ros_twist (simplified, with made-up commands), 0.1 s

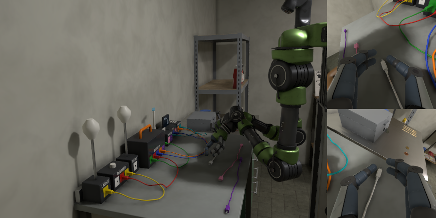R 431 -284 56, 24 -85 -46, -83 -43 36, 21, tips 0 -19 145, 12 19 147, -12 19 146. L 405 139 54, 22 85 -47, 84 -41 -35, 22, tips 0 20 145, 12 -19 147, -12 -19 147. Base. Camera 148 1360 526, 36 -91 -20, -93 -36 -4

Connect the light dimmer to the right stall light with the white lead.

right_twist: {linear: {x: 0.001, y: 0.000, z: -0.077}, angular: {x: 0.00, y: 0.00, z: 0.00}}
right_gripper: {position: 0.020}
right_thumb: {thumb_x: 0.000, thumb_y: 0.000, thumb_z: 0.000}
right_index: {index_x: 0.000, index_y: 0.000, index_z: 0.000}
right_middle: {middle_x: 0.000, middle_y: 0.000, middle_z: 0.000}
left_twist: {linear: {x: 0.000, y: -0.004, z: -0.065}, angular: {x: 0.00, y: 0.00, z: 0.00}}
left_gripper: {position: 0.021}
left_thumb: {thumb_x: 0.000, thumb_y: 0.000, thumb_z: 0.000}
left_index: {index_x: 0.000, index_y: 0.000, index_z: 0.000}
left_middle: {middle_x: 0.000, middle_y: 0.000, middle_z: 0.000}
cmd_vel: {linear: {x: 0.000, y: 0.000}, angular: {z: 0.00}}
